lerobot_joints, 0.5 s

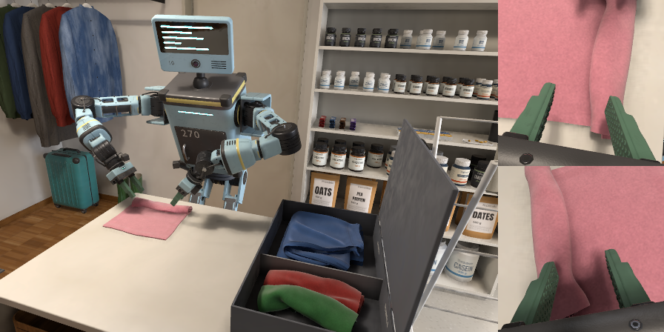R joints 115 52 -116 112 115 -35 130, 437 -129 888, -1 64 -77, 100 1 0, 49. L joints 111 42 -109 114 94 -39 157, 431 58 888, 1 -58 -81, -100 -3 1, 52. Torso joints 439. Base. Camera 1450 672 1467, -89 -28 -35, -32 95 4
{"right_j1.pos": 115.4, "right_j2.pos": 51.9, "right_j3.pos": -116.1, "right_j4.pos": 112.4, "right_j5.pos": 114.6, "right_j6.pos": -35.4, "right_j7.pos": 129.5, "right_grip.pos": 45, "left_j1.pos": 110.8, "left_j2.pos": 41.5, "left_j3.pos": -108.6, "left_j4.pos": 113.8, "left_j5.pos": 94.3, "left_j6.pos": -38.6, "left_j7.pos": 157.3, "left_grip.pos": 48, "t1.pos": 439.1, "forward.pos": 0.0, "left.pos": 0.0, "turn_left.pos": 0.0}

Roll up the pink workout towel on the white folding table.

{"right_j1.pos": 115.0, "right_j2.pos": 44.4, "right_j3.pos": -113.5, "right_j4.pos": 97.8, "right_j5.pos": 120.9, "right_j6.pos": -45.3, "right_j7.pos": 122.9, "right_grip.pos": 45, "left_j1.pos": 109.4, "left_j2.pos": 39.3, "left_j3.pos": -104.4, "left_j4.pos": 101.3, "left_j5.pos": 105.6, "left_j6.pos": -45.4, "left_j7.pos": 144.5, "left_grip.pos": 45, "t1.pos": 439.9, "forward.pos": 0.0, "left.pos": 0.0, "turn_left.pos": 0.0}
